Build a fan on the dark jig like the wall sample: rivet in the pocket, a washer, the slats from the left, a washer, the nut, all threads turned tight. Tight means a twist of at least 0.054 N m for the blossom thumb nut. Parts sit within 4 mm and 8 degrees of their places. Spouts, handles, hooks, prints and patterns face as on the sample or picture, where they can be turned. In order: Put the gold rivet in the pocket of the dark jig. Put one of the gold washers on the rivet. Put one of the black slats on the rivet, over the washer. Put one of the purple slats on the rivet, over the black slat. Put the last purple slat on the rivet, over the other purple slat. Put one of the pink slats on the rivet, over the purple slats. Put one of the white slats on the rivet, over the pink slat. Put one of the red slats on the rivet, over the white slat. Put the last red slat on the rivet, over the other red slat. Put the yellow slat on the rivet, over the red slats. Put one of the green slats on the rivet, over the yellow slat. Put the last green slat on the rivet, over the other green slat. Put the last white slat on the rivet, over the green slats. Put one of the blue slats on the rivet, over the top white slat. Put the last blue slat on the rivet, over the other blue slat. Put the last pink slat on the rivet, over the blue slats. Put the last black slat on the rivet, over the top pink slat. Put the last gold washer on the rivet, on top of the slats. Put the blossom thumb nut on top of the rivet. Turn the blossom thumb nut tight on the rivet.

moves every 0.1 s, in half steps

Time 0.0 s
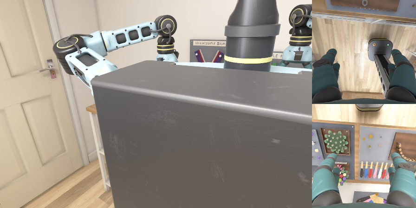C523 R618557419500600500415500553112t519434631i519566631m481566631r481434631e628513343 L509560427500600500585500447112t519566631i519434631m481434631r481566631e439520403

R501500497 L501498497
hold
hold
hold
R500498496
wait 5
R502494496 L500494496
R502482496e498484501 L500482496e501482502
R501464497e498466501 L501464497e501462502
R500444496e498448501 L501444497e503444501
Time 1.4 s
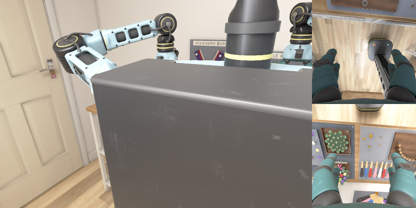C523 R618555419500600500415500553112t519434631i519566631m481566631r481434631e627511343 L509557427500600500585500447112t519566631i519434631m481434631r481566631e438519403

R500432496e495440503 L501430497e504436502
R500430496e495440503 L500430496e504436502
R501432497e495440503 L500432496e504436502
R501436497e497440502 L501436497e503436501
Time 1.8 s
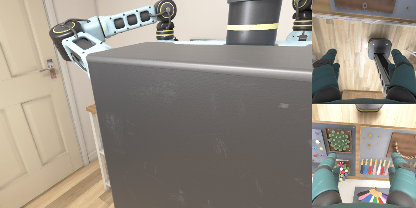C523 R618545418500600500415500553112t519434631i519566631m481566631r481434631e627502343 L509547427500600500585500447112t519566631i519434631m481434631r481566631e439509403

R501440497e498442501 L501440497e503438501
R500450496e501446502 L501450497e501442502
R500468496e503462501 L502468496e501458502
hold
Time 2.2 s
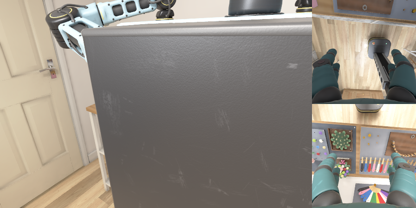C523 R618537419500600500415500553112t519434631i519566631m481566631r481434631e627493343 L509539427500600500585500447112t519566631i519434631m481434631r481566631e439500403

hold
L501496497
hold
hold
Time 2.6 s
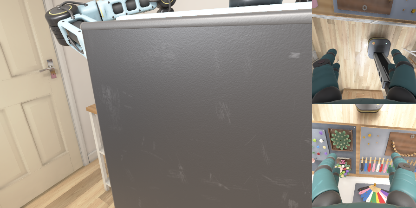C523 R618536419500600500415500553112t519434631i519566631m481566631r481434631e628492343 L509538427500600500585500447112t519566631i519434631m481434631r481566631e439499403

hold
B501501502
B506505508
B513511518
B521518529
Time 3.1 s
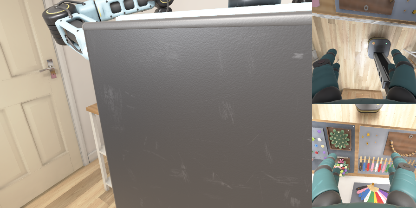C523 R616535422500600500414500551112t519434631i519566631m481566631r481434631e626492349 L507537428500600500586500449112t519566631i519434631m481434631r481566631e436499404

B528525540
B535532549
B540537558
B544542564
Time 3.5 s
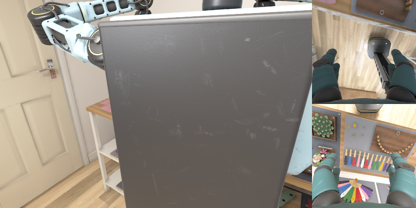C523 R596536453500600500408500539112t519434631i519566631m481566631r481434631e616492380 L487538444500600500592500461112t519566631i519434631m481434631r481566631e420499409

B547545569
L495498496 B550548573
B551549575
B551549575
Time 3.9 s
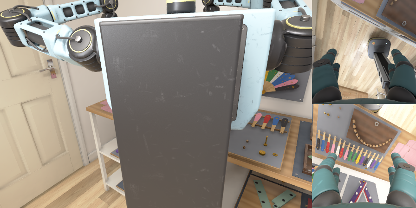C523 R557536492500600500402500519112t519434631i519566631m481566631r481434631e593492425 L452538460500600500598500481112t519566631i519434631m481434631r481566631e395499412

B550548573
B548545570
B544542566
B540538559
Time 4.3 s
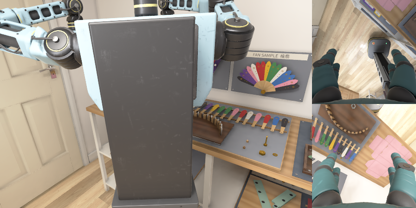C523 R512536522500600500400500498112t519434631i519566631m481566631r481434631e561492463 L416538469500600499600500502112t519566631i519434631m481434631r481566631e370499410

B535533551
B529526542
B522520532
B515513521
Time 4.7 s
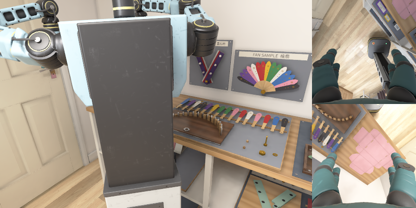C523 R481536535500600500401500485112t519434631i519566631m481566631r481434631e538492483 L392538470500600499599500515112t519566631i519434631m481434631r481566631e355499406

B507506509
hold
hold
B500500500
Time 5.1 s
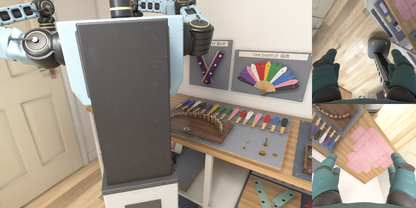C523 R478536536500600500401500484112t519434631i519566631m481566631r481434631e535492485 L391538470500600500599500516112t519566631i519434631m481434631r481566631e353499405

R497506499498496504500
R495514499495490508500
R494524494492480518500
R497534488488472530500e535522507
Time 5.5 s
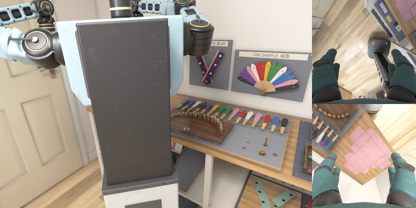C523 R477537536498600498402498481112t519434631i519566631m481566631r481434631e536493486 L390538470500600499599500516112t519566631i519434631m481434631r481566631e353499405

R497542483486462543500e550528506
R495550480484456556500e560540507
R490552478487450568500e573548501
R490548478494450580500e585560499
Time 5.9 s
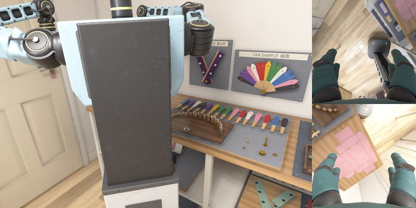C523 R475545533473595486414469460112t519434631i519566631m481566631r481434631e545499487 L390538470500600500599500516112t519566631i519434631m481434631r481566631e353499405

R495542480501454592500e596564490
R507532484512462600500e608570478
R521522492524476607500e618570463
R539512507537494606500e621572449
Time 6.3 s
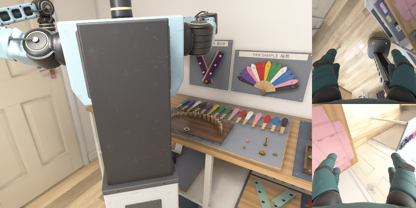C523 R473550530434571478450436442112t519434631i519566631m481566631r481434631e561509484 L390538470500600500599500516112t519566631i519434631m481434631r481566631e353499405

R563510523547516600500e624574434
R593514540558538587500e623566418
R627528550563558567500e623556397
R664548554566576540500e617546383
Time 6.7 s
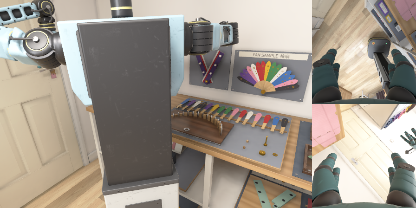C523 R484551536406533503475436428112t519434631i519566631m481566631r481434631e580519473 L390538470500600500599500516112t519566631i519434631m481434631r481566631e353499405

R700574547560590511500e611528365
R730602527550596478500e599510356
R751628493532594448500e584490351
R765648449513584423500
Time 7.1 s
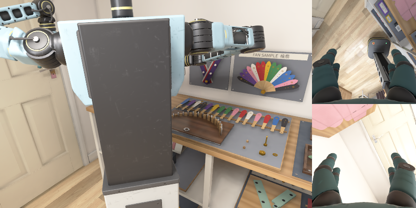C523 R517565543421525555440458432112t519434631i519566631m481566631r481434631e597522452 L390538470500600500599500516112t519566631i519434631m481434631r481566631e353499405

R780666396488574405500
R807676340455566401500e535428347
R820666291429568414500e519416354
R807642249410572442500e502406369
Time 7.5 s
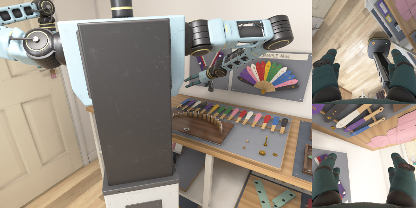C523 R557587530461556574408487462112t519434631i519566631m481566631r481434631e604513428 L390538470500600500599500516112t519566631i519434631m481434631r481566631e353499406

R773606223402578467500e488402382
R718560223410580488500e477406402
R668524234421578500500e468410414
R625498252432574507500
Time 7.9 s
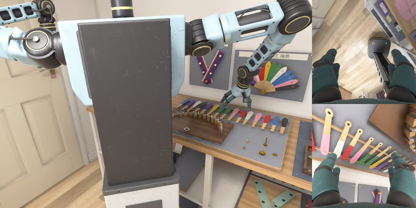C523 R604606483503592539401498511112t519434631i519566631m481566631r481434631e602498410 L390538470500600500599500516112t519566631i519434631m481434631r481566631e353499406

R590478278443566510500
R561466308454560513500e459430454
R538460340463552512500e461438465
R524460372470544513500e465446476
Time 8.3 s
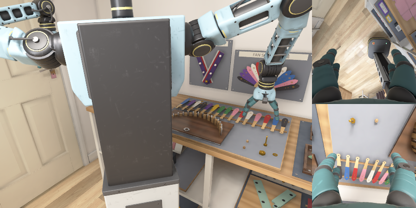C523 R616602450505599511410500544112t519434631i519566631m481566631r481434631e595487401 L390538470500600500599500516112t519566631i519434631m481434631r481566631e353499406

R512464402479536512500e471458482
R508470430487526510500e477466488
R503480454492518507500e486480492
R502488476495510503500e492490495
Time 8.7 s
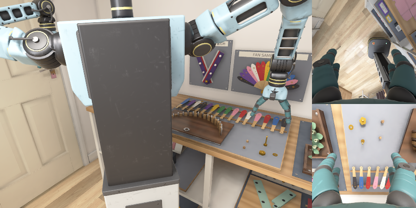C523 R618597437501600501418500558112t519434631i519566631m481566631r481434631e591481398 L390538470500600500599500516112t519566631i519434631m481434631r481566631e353499406

Re497496499
hold
hold
R500518500t500503500i500497500m500497500r500503500
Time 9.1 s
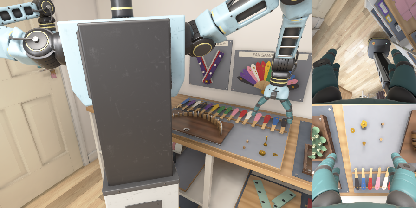C523 R618596435500600500420500560112t519434631i519566631m481566631r481434631e591480398 L390538470500600500599500516112t519566631i519434631m481434631r481566631e353499406

R499538498t500512500i500488500m500488500r500512500
R499556498t500512500
R499562498t500511500i500489500m500489500r500511500
R500558500t500511500i500490500m500489500r500511500
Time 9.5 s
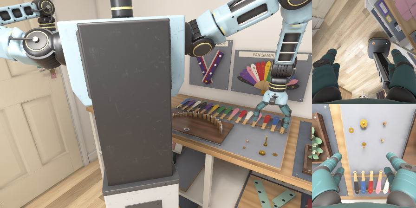C523 R618603435500600500420500560092t519446631i519555631m481555631r481445631e594484402 L390538470500600500599500516112t519566631i519434631m481434631r481566631e353499406

R500552500t500511497i500489499m500489499r500511499
R499546498t500511492i500489495m500489495r500511495
R499544498t500514485i500489489m500489488r500511488
R499542498t500515483i500483482m500484482r500516482
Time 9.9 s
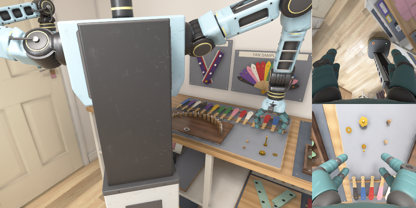C523 R618611436500600500420500560065t519461624i519542628m481542628r481458628e598489406 L390538470500600500599500516112t519566631i519434631m481434631r481566631e353499406

R499542498t500512486i500486484m500486484r500514484
R499540498t500509491i500489488m500489488r500511488
R501538497t500509495i500492492m500491492r500509492
R500528500t500510498i500492496m500492496r500508496
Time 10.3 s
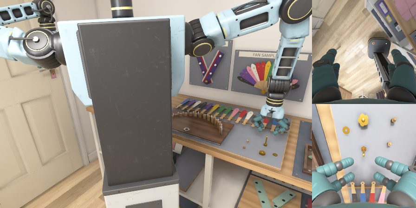C523 R618618436500600500420500560035t519476610i519527612m481527611r481473611e600493409 L390538470500600500599500516112t519566631i519434631m481434631r481566631e353499406

Rt500504500i500491498m500490498r500510498
Rt500505500i500491499m500494499r500506499
R499500498i500494499m500495499r500505499
Rt500503499i500498498m500498499r500502499
